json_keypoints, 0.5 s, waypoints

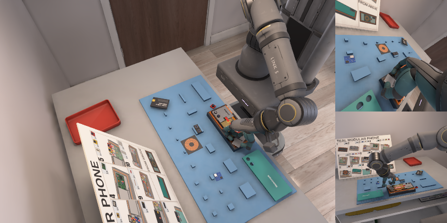R 376 288 854, 10 15 -98, 39 -91 -10, 15, tips 14 20 90, 14 59 91, 6 36 62. Base. Camera 684 509 1490, -23 -54 -81, -89 45 -4
{"arm": {"points": [363.9, 270.9, 972.1, 368.7, 304.4, 855.7, 382.4, 272.5, 852.3], "thumb": [14.3, 20.1, 90.2], "index": [14.0, 58.8, 91.2], "middle": [5.5, 36.4, 61.9]}, "base": [0.0, 0.0, 0.000]}

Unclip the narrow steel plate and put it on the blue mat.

{"arm": {"points": [363.8, 271.4, 968.5, 369.6, 303.7, 851.9, 382.5, 273.7, 848.9], "thumb": [14.3, 22.1, 90.2], "index": [14.0, 56.8, 91.2], "middle": [5.5, 36.4, 62.0]}, "base": [0.1, -0.1, 0.000]}
